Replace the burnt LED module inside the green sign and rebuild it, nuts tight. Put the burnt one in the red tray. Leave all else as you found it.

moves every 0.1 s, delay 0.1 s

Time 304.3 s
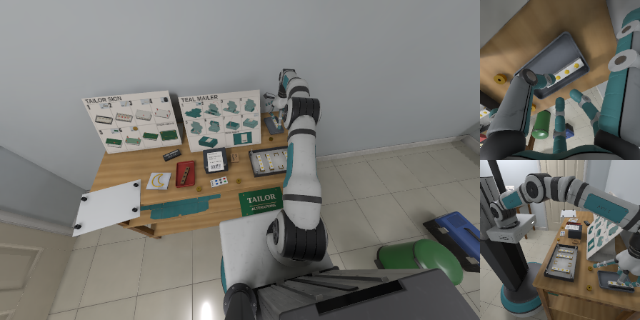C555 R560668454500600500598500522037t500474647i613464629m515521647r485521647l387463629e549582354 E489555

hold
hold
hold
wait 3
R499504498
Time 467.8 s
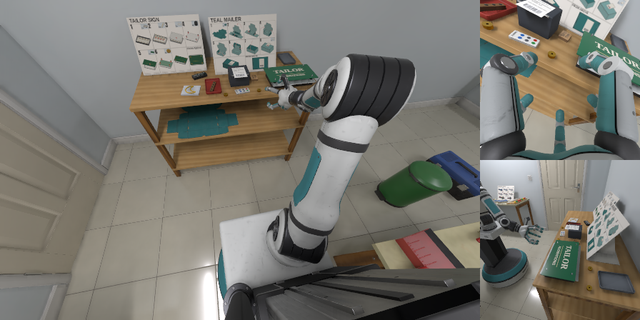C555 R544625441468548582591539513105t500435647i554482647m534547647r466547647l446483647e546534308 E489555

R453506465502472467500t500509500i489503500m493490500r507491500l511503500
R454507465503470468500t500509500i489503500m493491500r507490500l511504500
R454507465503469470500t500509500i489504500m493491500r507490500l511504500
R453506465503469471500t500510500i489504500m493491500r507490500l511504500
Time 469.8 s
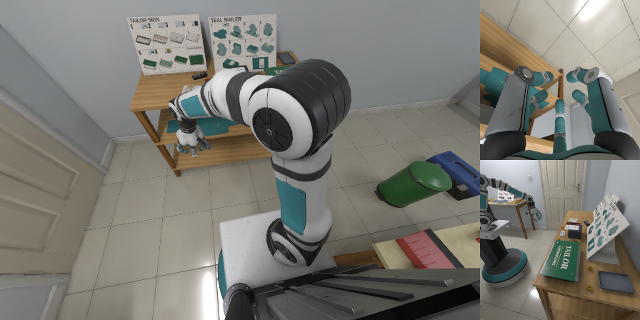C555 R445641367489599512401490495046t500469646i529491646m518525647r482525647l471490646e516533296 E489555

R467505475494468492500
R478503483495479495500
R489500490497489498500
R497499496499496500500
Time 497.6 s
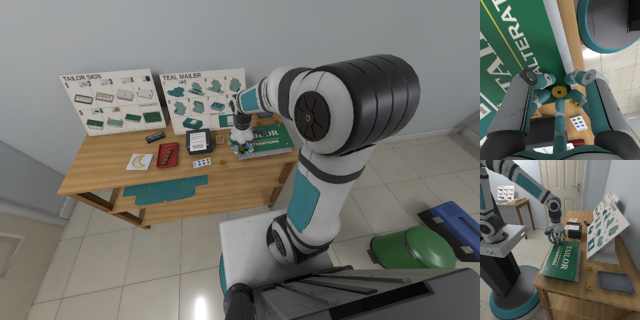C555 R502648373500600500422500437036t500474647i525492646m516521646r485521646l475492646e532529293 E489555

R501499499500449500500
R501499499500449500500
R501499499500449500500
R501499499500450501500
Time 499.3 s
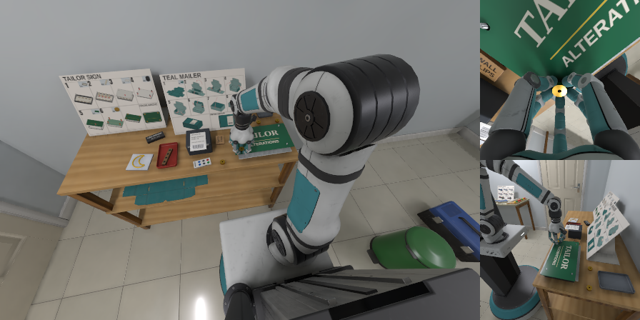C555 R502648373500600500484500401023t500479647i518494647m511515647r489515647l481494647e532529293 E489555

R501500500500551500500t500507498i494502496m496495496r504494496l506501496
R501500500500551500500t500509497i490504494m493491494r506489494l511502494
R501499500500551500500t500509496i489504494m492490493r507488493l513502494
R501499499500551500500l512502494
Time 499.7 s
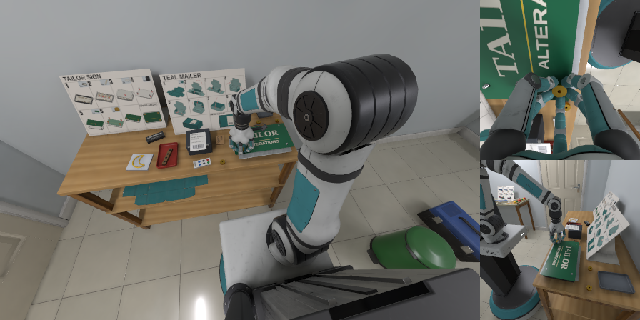C555 R502648373501600500420500440021t500481647i517494646m510514646r490515647l482495646e532529294 E489555

R502499499500551500500
R502499499500551500500l512501494
R502499499500552500500
R502499499500553500500
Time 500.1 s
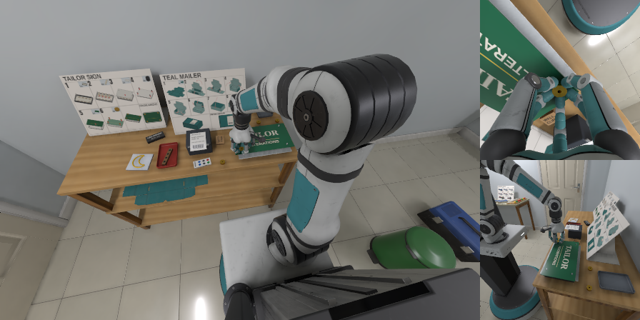C555 R502648373501600500401501513020t500481647i517494646m510514646r490515647l482495646e532529294 E489555

R502499499500554500500
R502499499500554500500
R502499499500553500500
R502499498500553500500
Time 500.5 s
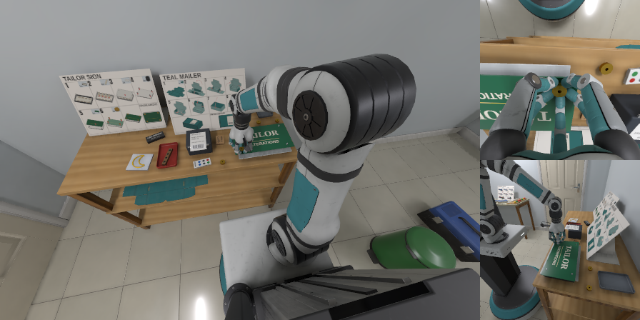C555 R502648373501600500433501574020t500481647i517494646m510515646r490515647l482495646e532529294 E489555

R502499498500554501500i490505494r506488493l512500494
R502499498500554501500
R502499498500554500500
R502499498500553500500
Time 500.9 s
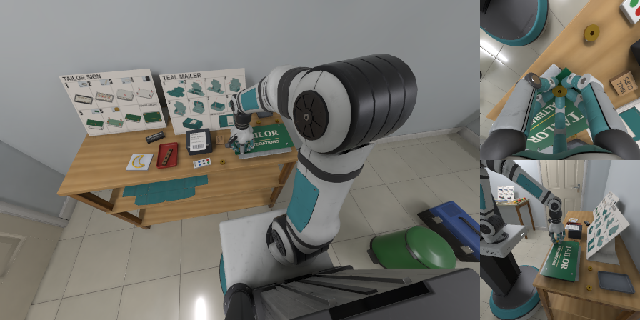C555 R502648373500600500507500600020t500481647i517494646m510515646r490514646l482495646e532529294 E489555

R501499498500553500500
R501499498500554500500
R501499498500554500500
R501499498500553500500
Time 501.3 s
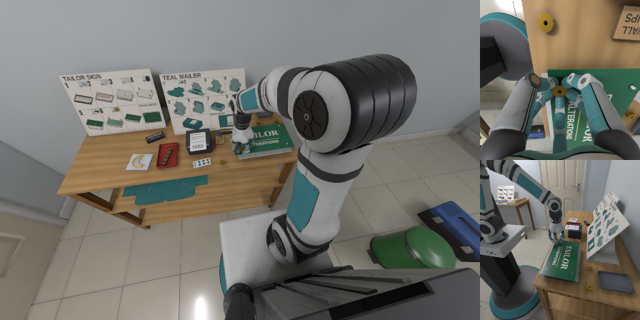C555 R502648373500600500583500556020t500481647i517494646m510515646r490514646l482495646e532529294 E489555

R501499498500553501500
R501499498500552501500
R501499498500551500500
R501499499500551500500
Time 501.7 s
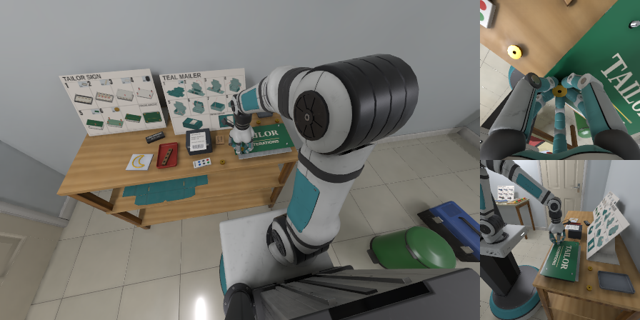C555 R502649373500600500598500481020t500481647i518494646m510515646r490514646l482494646e532529294 E489555

R500499499500551500500
R500499499500551500500
R501499499500549500500
R501499499500532500500
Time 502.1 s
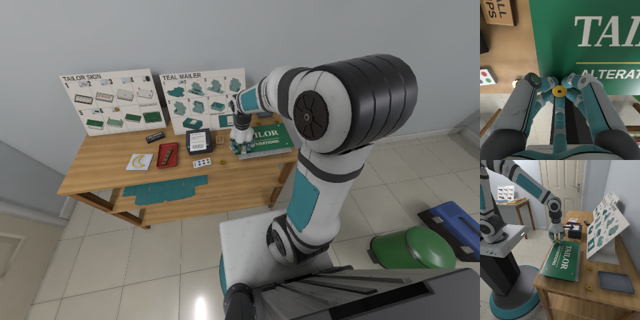C555 R502649373500600500558500419020t500481647i517494646m510515646r490514646l482494646e532529294 E489555

R501499499500512500500
hold
hold
R501499499500499500500t500505498i494502497m497494497r503494497l507501497
Rt500501500i499500500m500499500r500499500l501500500
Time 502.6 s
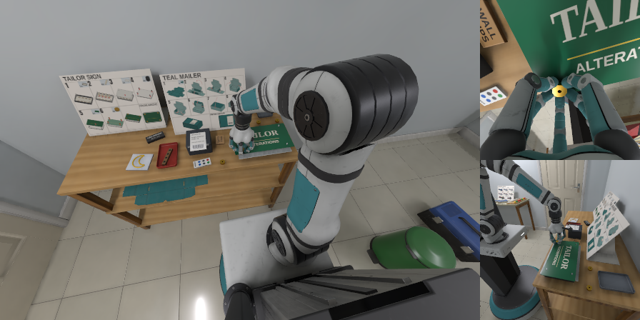C555 R502649373500600500549500413020t500481647i517494646m510515646r490514646l482494646e532529294 E489555

R501499499500498500500t500499500i501500500m500501500r500501500l499500500
R501500499500495500500m500501500r500501500
R500500499500479500500t500499499i501500499m500501499r500501499l499500499
R501500499500461500500m501501499r499501499
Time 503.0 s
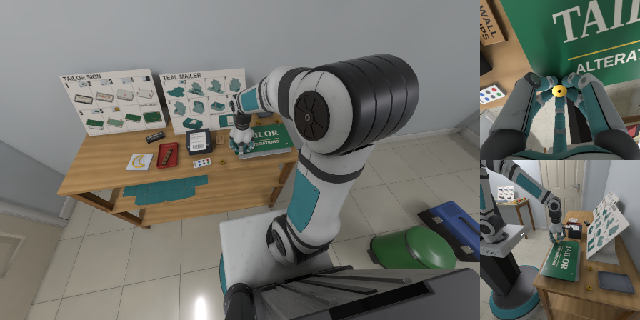C555 R502648373500600500553500415024t500479647i519494647m511516647r489515647l480494647e532529293 E489555

R501499500500452500500t500496500i504498500m503503500r497504500l496498500
R501499500500451500500t500494500i506497500m504505500r496505500l495498500
R501499499500452500500
R501499499500452500500t500498500i502499500m502502500l498499501
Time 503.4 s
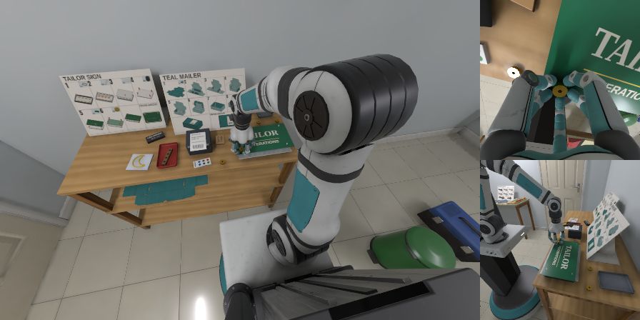C555 R502649373500600500594500465031t500476647i523493646m513519646r486518646l478493646e532529294 E489555

R501499499500451500500
R501499500500451500500
R501499500500451500500
R501499500500451500500
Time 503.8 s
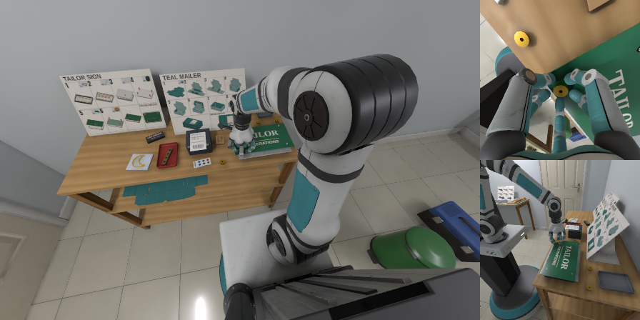C555 R502648373500600500593500536036t500473647i525492646m515521646r485521646l475492647e532529294 E489555

R501500499499452500500
R501500499499452500500
R501499499500451501500
R501499500500454501500
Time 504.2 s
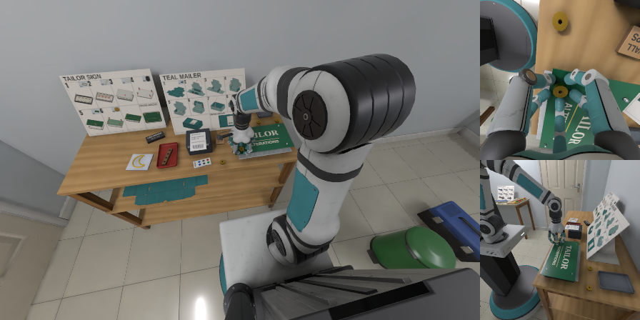C555 R502649373500600499537501593036t500474647i525492646m515521646r485521646l475491647e532529294 E489555

R501499500500472500500l500503499
R501499501501490500500l500505499
Rl501505499
Rl501506499
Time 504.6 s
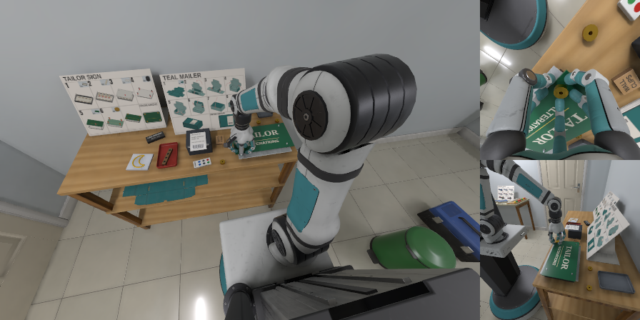C555 R502649373500600499503501600036t500474647i525492646m515521646r485521646l475486647e532529294 E489555

Rt500502500m500499500r501499500l502508499
R502499502500501500500t500505500i496501500m498497500r503497500l505508499
Rt500505500
R501499503501502500500t500505500i496502500m497497500r503497500l505508499
Rt500505500i496502500m497496500r503496500l500507499
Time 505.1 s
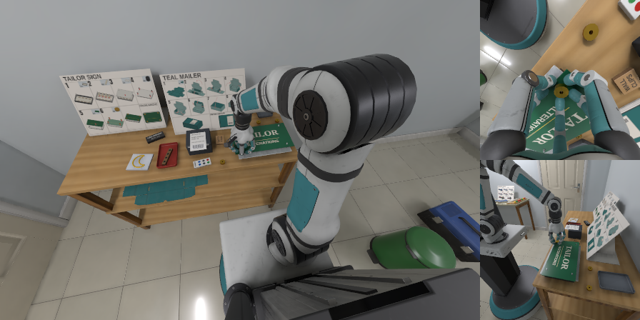C555 R502648373500600499504501600029t500478647i522492646m514519646r487518646l477485648e532529294 E489555

R500499503501502500500t500505500i496502500m500501500
R501499503501505500500t500505500i496501500m501501500r502496500
R501499502501521500500t500500499i498501500r499500500
R501499502501539500500t500504498i496502498m496495498r503496498l507510497
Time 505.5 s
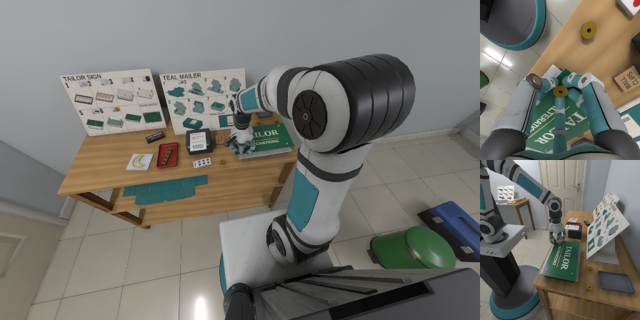C555 R502648374500600499508500600024t500482648i519494647m513518647r489516647l476485648e532529294 E489555

R501499502501548500500t500508495i492504495m493491495r505492495l512507494
R501499502501550500500t500510495i488505493m492488494r508489493l515507493
R501499501501550500500t500510495m494491495r507491494
R501499501501550501500i490505494m495492496l507503497
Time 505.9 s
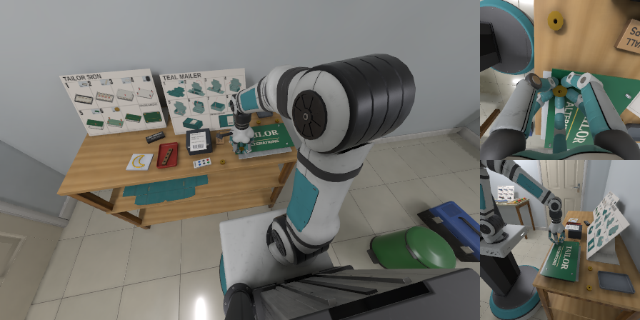C555 R502648374501600500572500569021t500482647i517492646m510515645r489514646l483493644e532529294 E489555

R501499501501550501500l506503497
R501498501500550500500i491506495
R501498501500550500500
R502498501501550500500
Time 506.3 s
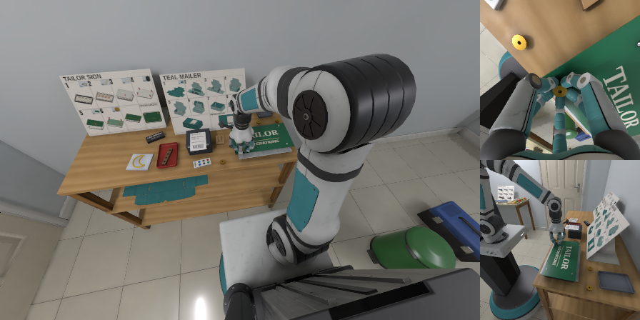C555 R502649374500600499599500512021t500482647i517493646m510515646r489515646l482494645e532529294 E489555

R502498501501550500500m495491495r507490494l507501497
R502498501500550500500
R502498501500550500500
R502498501500546500500
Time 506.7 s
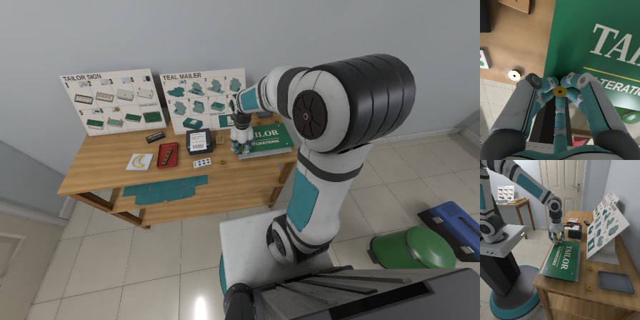C555 R502648374500600499582500443021t500482647i517492646m511515646r490515646l482494645e532529294 E489555

R502498501501530500500i492508495m494492495r505488493l508499496
hold
Rm492493495r504487494l508497496
hold
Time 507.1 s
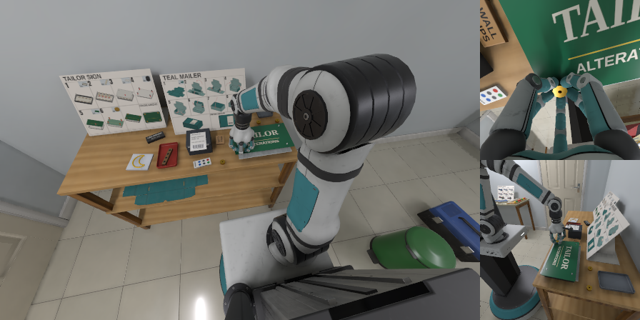C555 R502648374500600500550500413021t500482647i517494646m511515646r489516646l482493645e532529294 E489555

R501498500500501500500t500507496i494504496m496494496r504491495l506500497
Rt500502499i498501499m499498499r502497498l502501499
Rt500499500i501500500m501500500r501501500l500501500
Ri501500500m501500500l499500500
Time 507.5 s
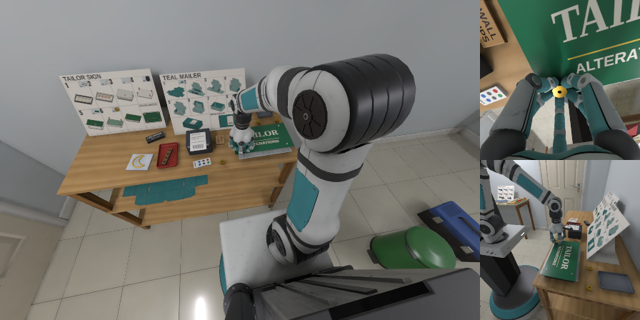C555 R502648374500600500550500413023t500481647i517493646m510516646r488516647l481493645e532529294 E489555

R501498500500499500500t500499500i501500500m501500500r500501500
R501492500500493500500t500499500i501500500m501500500l499500500
R501486500500485500500t500497500i503499500m502502500r499502499l497499500
R498483498500470500500t500493500i507498500m505506500r496505499l493498501
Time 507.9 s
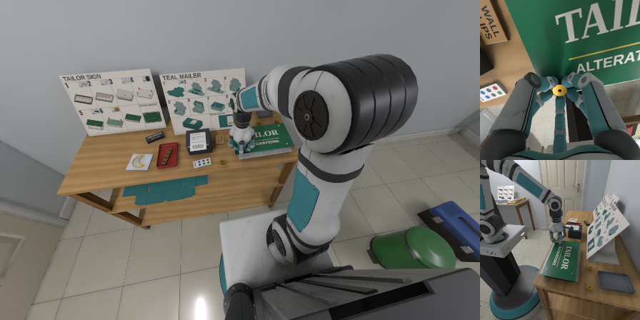C555 R502645374500600500559500419026t500479647i519493646m512517646r488518647l480493645e532529293 E489555

R494484496500456500500t500490500i510497500m507508500r494508500l489497501
R491490495500448500500m505506500r495506500
R490496495500446500500i505499501l495499501
R489499494500445500500
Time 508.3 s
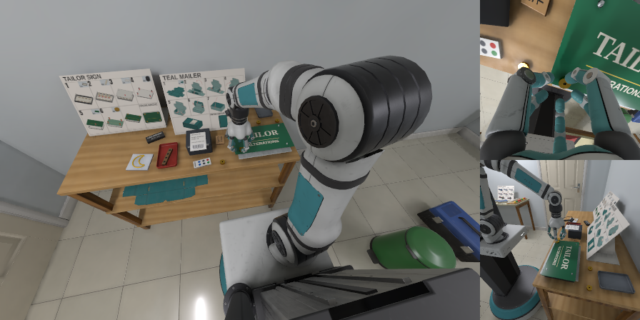C555 R498641372501600500598499480044t500470647i528490646m518524646r482524646l470490646e532529290 E489555

R489499494500445500500l501500500
R489500494500445500500i501500500
R488500495500445501500
R489499495499446501500
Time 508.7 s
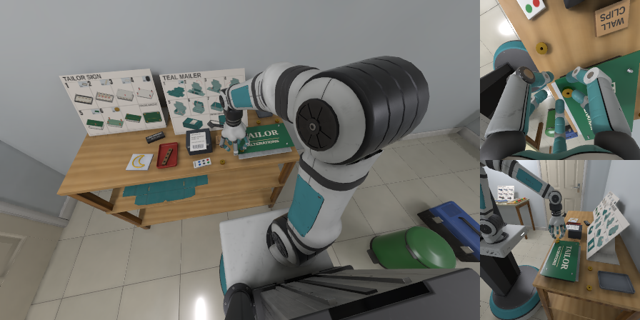C555 R494641370501600500587499550045t500470647i529490647m518524646r482525646l470490646e532528290 E489555

R489499494500446500500
R489499494500445500500
R488499494500445500500
R489499495500445500500
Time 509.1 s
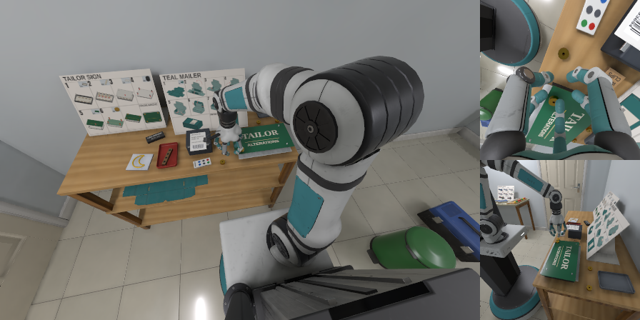C555 R488641368500600500522500598045t500470647i530490647m518524646r482525646l471490646e531529290 E489555

R489499495500445500500
R489499494500445500500
R488500494499445500500
R488502495499446500500
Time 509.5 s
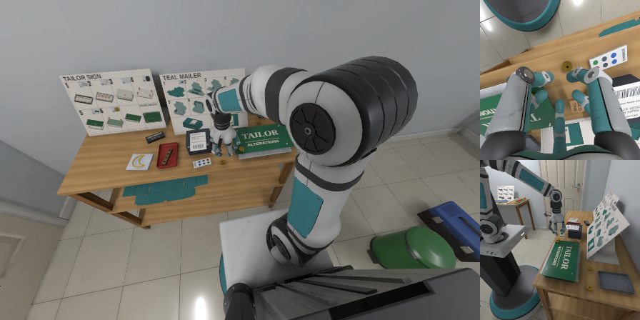C555 R482641366500600500435500576045t500470647i530490647m518524646r482525646l471490646e529529290 E489555

R490506495500448501500
R494517496500456501500
R498527498500467500500
R500526499500479500500
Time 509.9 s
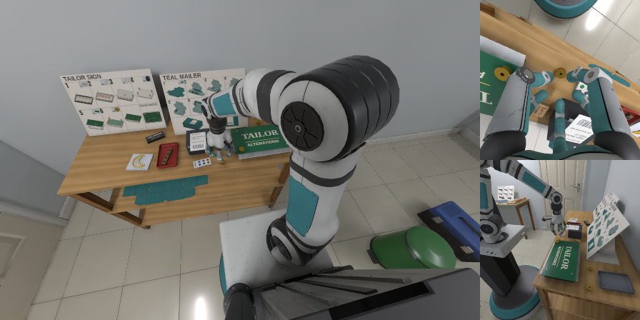C555 R479647365500600500403500525045t500470647i530490647m518524646r482525646l471490646e527529292 E489555

R501519499500487500500
R501509499
hold
R501499499
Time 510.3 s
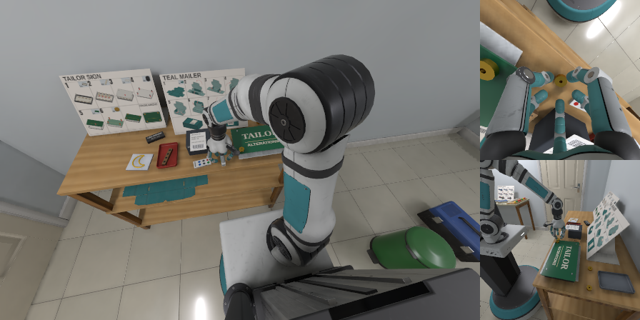C555 R479654364500600500400500509045t500470647i530490647m518524646r482525646l471490646e524531296 E489555

hold
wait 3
R501505498500500501500t500504499i497501500m498498500r502498500l502501500
R501510497t500506500i495502500m498497500r503497500l504502500
R502512498m498497500r503497500
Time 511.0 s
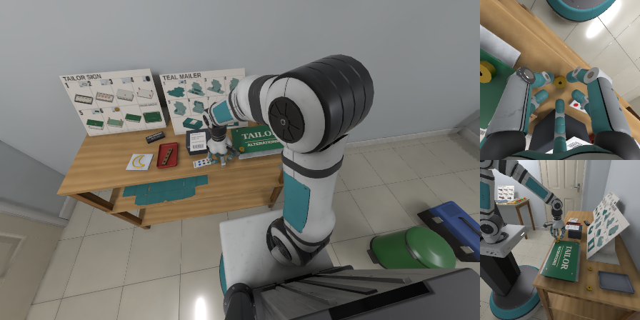C555 R478656364500600500400500509041t500473646i527491647m517523646r483523646l472491646e524531297 E489555

R501511499t500505500i495502500m498497500r503496500l504502500
R501510499t500505500i495502500m498497500r502496500l504501500
R501507499t500505500i495501500m498497500r502496500l504501500
R501503499501499500500t500505500i495501500m497497500r503496500l504501500
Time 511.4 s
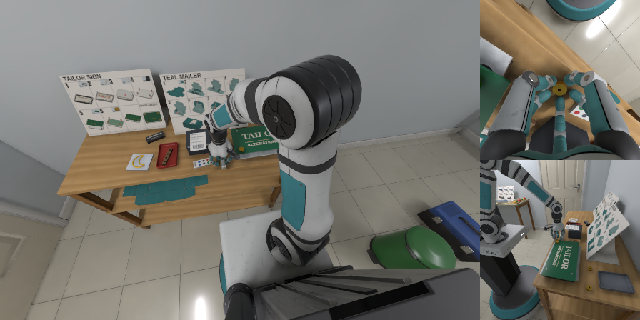C555 R479661364500600500400500509032t500478647i523493647m515520646r486520646l476492646e522532299 E489555

Rt500505500i495502500m497497500r503496500l504501500
Rt500505500i495502500m497497500r503496500l504501500
Rt500500499i495502500m498496500r500499500l504501500
R501499500t500500499i499500499m501500500r500500499l504502500
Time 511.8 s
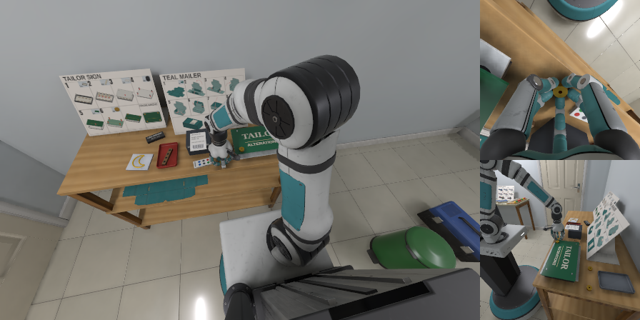C555 R479661364500600500400500508024t500483648i518494647m512517647r488517647l480493647e522532299 E489555

Rm501500500r500500499l502501500
Rt500506498i494502496m497496497r504494497l504501497
R501498499t500509497i488504495m494491495r507490495l508503495
R501491499500499500500m494492496
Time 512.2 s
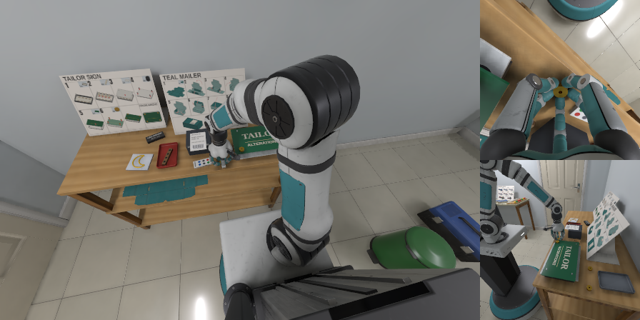C555 R479661364500600500400500508022t500484647i516495646m512516646r488517647l482494646e522532299 E489555

R501481499500498500500i490503495
R501468500500496501500
R501459500500493500500
R503461503500490500500l508503496
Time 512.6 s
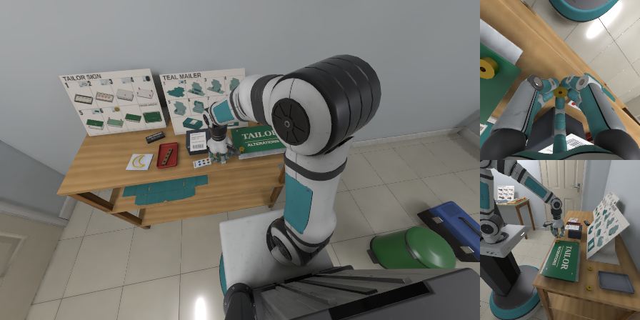C555 R479649364499600501400499502022t500484647i516495647m512516646r488517647l482494646e526530293 E489555

R504470508500486500500t500508496i489504495m494491495r508489494l509503496
R509483518499477500500i489504494l510503495
R513492528500467500500t500509495i488504493m493490494r508488493l510504495
R516498534500461500500i487504493r509488493
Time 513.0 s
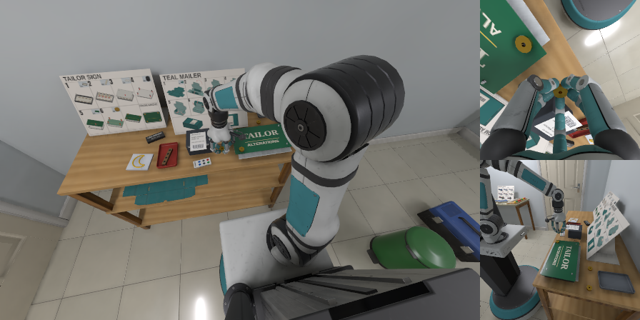C555 R482640371499600500405499468022t500484647i516495647m512516646r488516647l482494646e528530294 E489555

R516499536500457500500
R517499537500456500500
R517499537501456500500m492490494
R517499537501456500500
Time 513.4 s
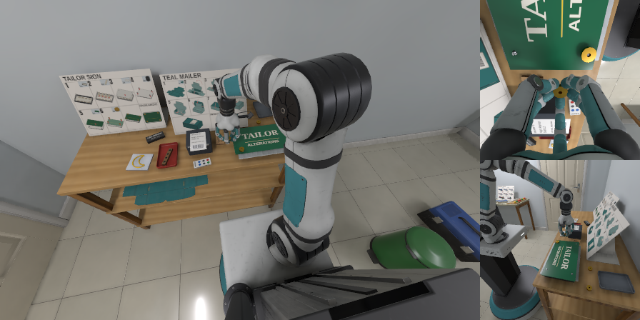C555 R489640388499600499444498417021t500484647i516495647m512516646r488517647l482494646e526533304 E489555

R517499538501455500500
R517499538501455500500
R514499530501464500500
R510499520501476500500
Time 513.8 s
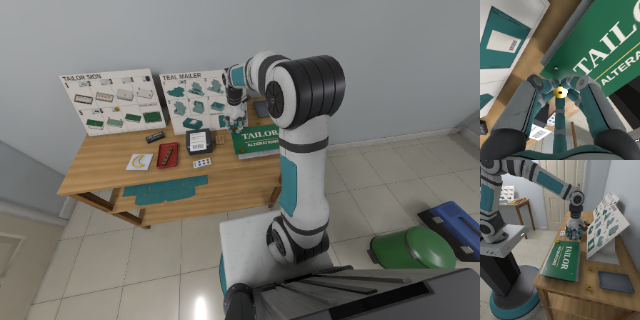C555 R495640402500600499498499400021t500484647i515495647m511516646r488517647l482494646e526537312 E489555

R506499510501487500500
hold
hold
hold
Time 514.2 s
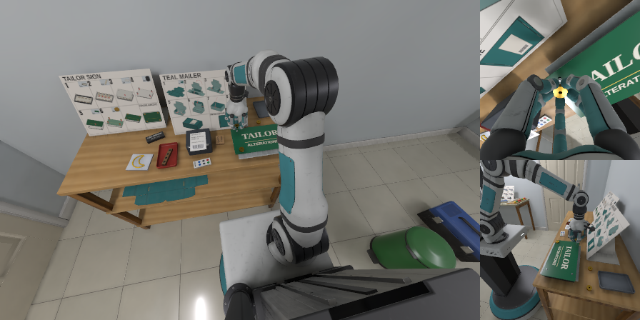C555 R497640406500600499515499401021t500484647i515495647m511516646r488517647l482494646e526539316 E489555

Ri488505493r508487492
hold
hold
R501505500
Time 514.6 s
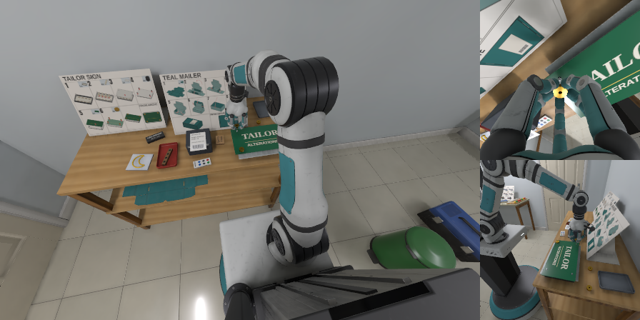C555 R497640406500600499514499401021t500484647i516495647m511516646r488516647l482494646e526539316 E489555

R501512501
R501514501r510487492l509505495
R502511500
R502508499
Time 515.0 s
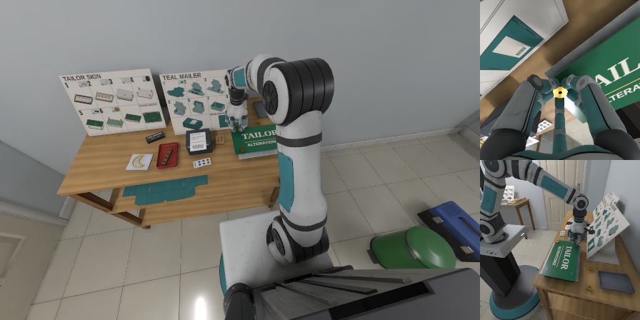C555 R497645406500600499514499401021t500484647i516495647m511516646r488516647l482494646e525540318 E489555

R501505499
R501503499501501500500
R501500499501505500500
R501499499500522500500
